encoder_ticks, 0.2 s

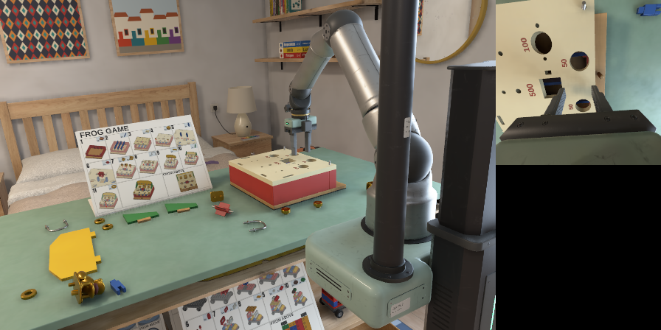R joints 12 38 -2 86 2 55 -17, 609 -133 130, 1 1 -100, 3 -100 -1, 50. Torso joints 502. Base. Camera -510 645 502, 86 -43 -29, -46 -88 -7
2187,2484,2029,3032,2070,2673,1858,50,502,0,0,2048

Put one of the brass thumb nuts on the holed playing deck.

2178,2421,2027,3133,2070,2635,1870,47,502,0,0,2048
